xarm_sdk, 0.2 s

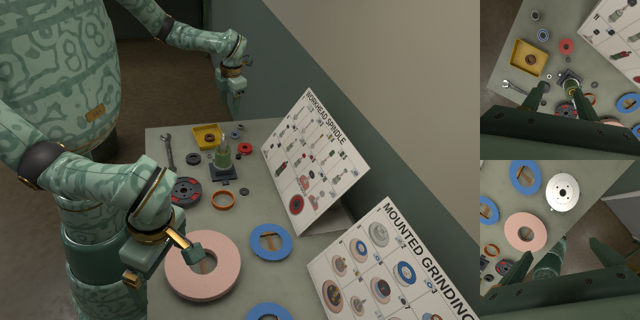R 468 -238 278, 0 0 -100, 0 -100 0, 110. L 324 380 225, 0 1 -100, 85 -52 -1, 56. Base. Camera 684 -469 811, -25 70 -67, 92 39 6
right.set_servo_cartesian([468.1, -238.4, 278.3, -180.0, 0.1, 0.0])
right.set_gripper_position(850)
left.set_servo_cartesian([324.4, 380.2, 225.3, -179.6, -0.5, 58.7])
left.set_gripper_position(432)
base.move(0.0, 0.0, 0.0)

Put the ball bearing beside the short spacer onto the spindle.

right.set_servo_cartesian([468.6, -238.5, 278.4, -180.0, 0.0, 0.0])
left.set_servo_cartesian([315.1, 430.1, 211.3, -179.5, -0.6, 58.7])
